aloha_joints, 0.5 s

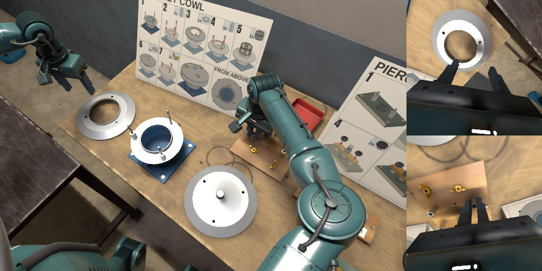R joints 93 25 -106 62 100 -78 51, 590 -186 33, 0 0 -100, 26 97 0, 13. L joints 118 52 -124 86 -72 80 -143, 509 342 118, 0 0 -100, -18 98 0, 68. Torso joints 370. Base. Camera 205 -221 690, 43 23 -87, 38 -92 -5
[2.057, 0.904, -2.166, 1.497, -1.256, 1.398, -2.488, 0.62, 1.631, 0.433, -1.855, 1.084, 1.739, -1.369, 0.887, 0.12, 0.370, 0.000, 0.000, 0.000]

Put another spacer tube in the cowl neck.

[2.057, 0.905, -2.167, 1.497, -1.256, 1.398, -2.488, 0.62, 1.699, 0.428, -1.866, 1.105, 1.781, -1.410, 0.903, 0.07, 0.371, 0.000, 0.000, 0.000]
